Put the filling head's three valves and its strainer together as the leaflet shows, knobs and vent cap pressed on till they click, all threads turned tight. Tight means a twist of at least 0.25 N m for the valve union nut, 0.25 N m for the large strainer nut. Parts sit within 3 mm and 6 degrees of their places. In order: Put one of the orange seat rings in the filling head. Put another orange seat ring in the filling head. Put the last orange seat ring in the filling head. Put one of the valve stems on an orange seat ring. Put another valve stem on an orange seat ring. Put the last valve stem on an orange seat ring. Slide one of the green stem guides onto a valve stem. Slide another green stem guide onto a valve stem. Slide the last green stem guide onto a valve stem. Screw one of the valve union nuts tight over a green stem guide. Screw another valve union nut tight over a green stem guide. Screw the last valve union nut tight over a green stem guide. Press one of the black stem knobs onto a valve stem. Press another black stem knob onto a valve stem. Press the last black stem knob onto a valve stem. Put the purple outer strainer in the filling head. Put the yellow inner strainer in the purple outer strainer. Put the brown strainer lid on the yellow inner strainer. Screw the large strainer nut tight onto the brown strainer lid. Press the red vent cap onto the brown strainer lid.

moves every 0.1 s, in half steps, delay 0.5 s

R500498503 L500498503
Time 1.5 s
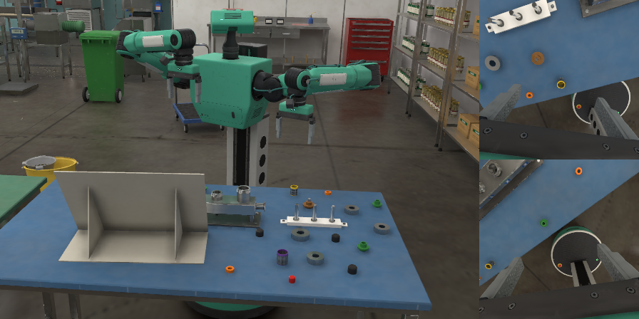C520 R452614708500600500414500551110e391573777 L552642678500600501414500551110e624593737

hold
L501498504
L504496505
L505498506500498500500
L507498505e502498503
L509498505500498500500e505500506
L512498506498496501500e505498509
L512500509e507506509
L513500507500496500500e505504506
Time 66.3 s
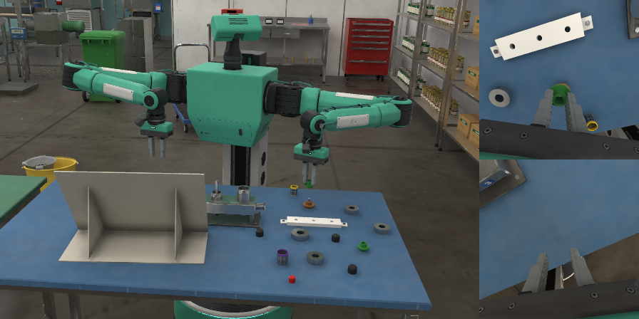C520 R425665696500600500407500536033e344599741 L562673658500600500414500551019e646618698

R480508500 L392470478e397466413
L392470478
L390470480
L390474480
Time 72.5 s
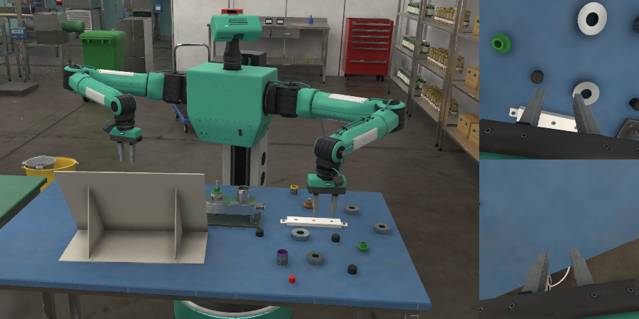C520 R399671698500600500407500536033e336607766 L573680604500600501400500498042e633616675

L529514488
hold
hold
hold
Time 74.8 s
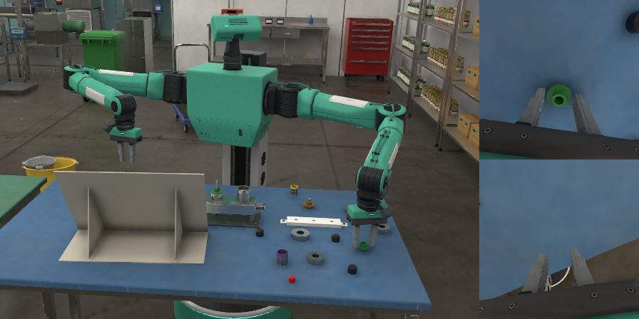C520 R399671698500600500407500536033e336607766 L600698594500600500401500484042e635620677

L498488504e500492497
L492468506
L470452513
L439446525
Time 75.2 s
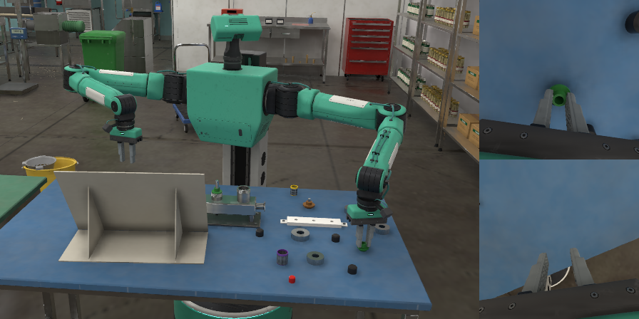C520 R399671698500600500407500536033e336607766 L600698593500600500401500484019e635620677

L415448534
L401454539
L398462542500500500500
Re500502497 L395464541e478486472
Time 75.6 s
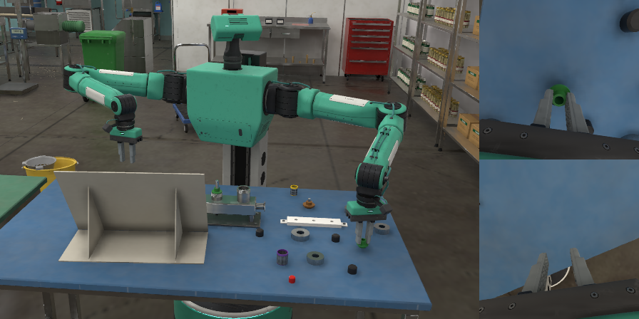C520 R399671698500600500407500536033e336606766 L599694594500600500401500484019e635618678

L398464542
L398464542
L398466542
L397464540
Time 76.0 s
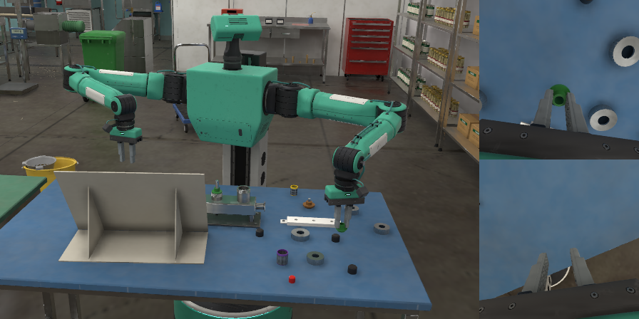C520 R399671698500600500407500536033e336607766 L580684601500600500401500484019e635617677

L400464541e452482451
L398464542e449476451
L397464543
L397464540
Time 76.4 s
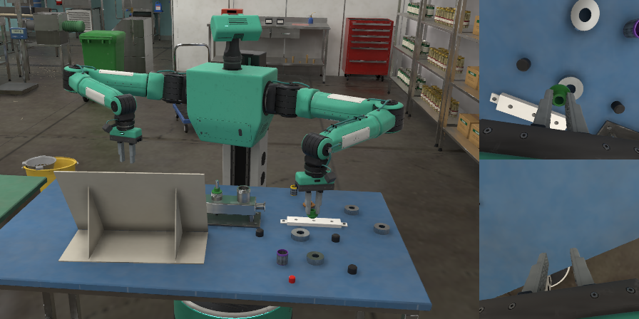C520 R399671698500600500407500536033e336607766 L558677609500600500401500484019e630615671

L397466540
L398466539
L398466542500500500500e416472451
L398468542e411470455
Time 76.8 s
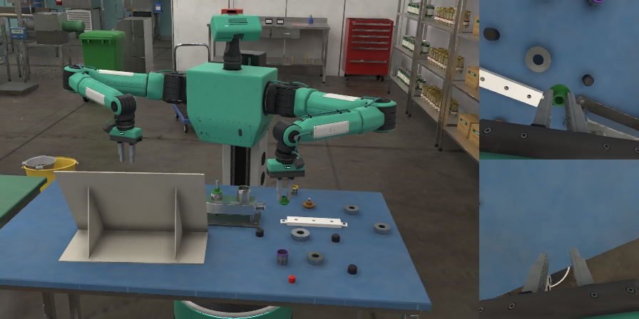C520 R399671698500600500407500536033e336607766 L534669618500600500401500484019e618610659

L395470541e405476457
L397474540e405478463
L395476541
L395482541
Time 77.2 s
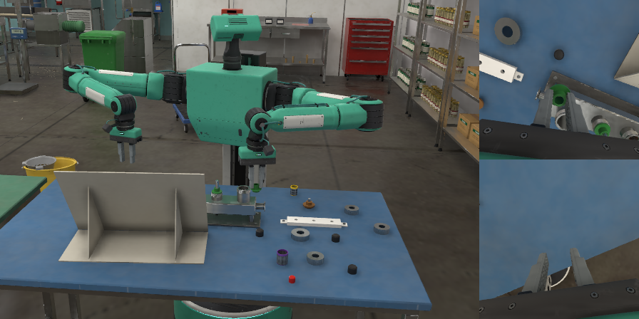C520 R399671698500600500407500536033e336607766 L515663624500600500401500484019e607608650

L397492540
L401504539
L418512534e415502488
L443518524e439502494
